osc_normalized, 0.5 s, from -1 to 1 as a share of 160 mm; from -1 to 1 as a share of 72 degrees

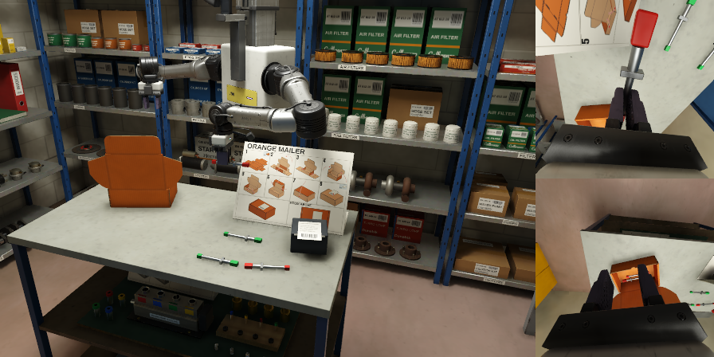R 371 -274 339, 0 0 -100, -71 71 0, 40. L 372 246 230, 2 2 -100, 82 57 3, 9. Base. Camera 1208 1398 759, -62 -68 -39, -74 67 2

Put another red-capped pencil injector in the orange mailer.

[0.000, 0.000, 0.000, 0.000, 0.000, 0.000, 0.16, 0.099, -0.727, 0.003, 0.004, -0.010, 0.054, 0.88, 0.000, 0.000, 0.000]
